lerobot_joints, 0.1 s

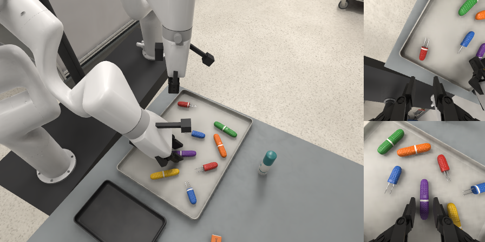R joints -30 -30 61 157 79 23 -64, 433 -172 885, 46 24 -85, 46 -89 0, 34. L joints -1 -13 44 129 21 57 61, 347 -2 958, -4 -17 -99, 49 -86 13, 34. Camera 613 -440 1465, -29 51 -81, 89 45 -3
{"right_j1.pos": -29.7, "right_j2.pos": -30.4, "right_j3.pos": 61.1, "right_j4.pos": 156.9, "right_j5.pos": 79.2, "right_j6.pos": 22.6, "right_j7.pos": -63.7, "right_grip.pos": 38, "left_j1.pos": -0.7, "left_j2.pos": -12.5, "left_j3.pos": 43.8, "left_j4.pos": 129.3, "left_j5.pos": 20.8, "left_j6.pos": 56.6, "left_j7.pos": 61.2, "left_grip.pos": 39}

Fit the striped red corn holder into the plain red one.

{"right_j1.pos": -28.9, "right_j2.pos": -31.6, "right_j3.pos": 60.4, "right_j4.pos": 157.4, "right_j5.pos": 78.8, "right_j6.pos": 23.5, "right_j7.pos": -63.1, "right_grip.pos": 38, "left_j1.pos": -0.9, "left_j2.pos": -12.2, "left_j3.pos": 44.5, "left_j4.pos": 129.0, "left_j5.pos": 19.4, "left_j6.pos": 56.7, "left_j7.pos": 62.4, "left_grip.pos": 39}
